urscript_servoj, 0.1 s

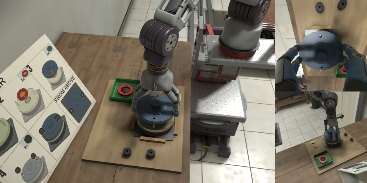R joints 34 34 96 0 51 57, 786 -319 100, -1 1 -100, -1 -100 -1, 112, tips 19 -64 148, 18 64 148, -18 64 148, -18 -64 148. Torso joints 351. Base. Camera 1399 -283 720, -73 -11 -67, -15 99 0
servoj([0.5848, 0.5872, 1.6820, 0.0042, 0.8816, 0.9893])
rq_move(29)
set_thumb([0.019, -0.064, 0.148])
set_index([0.018, 0.064, 0.148])
set_middle([-0.018, 0.064, 0.148])
set_ring([-0.018, -0.064, 0.148])
set_torso([0.351])
set_base([0.000, 0.000, 0.0000])

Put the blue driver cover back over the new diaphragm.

servoj([0.5850, 0.6004, 1.6914, 0.0052, 0.8573, 0.9891])
rq_move(58)
set_thumb([0.018, -0.041, 0.150])
set_index([0.018, 0.027, 0.149])
set_middle([-0.018, 0.027, 0.149])
set_ring([-0.018, -0.026, 0.149])
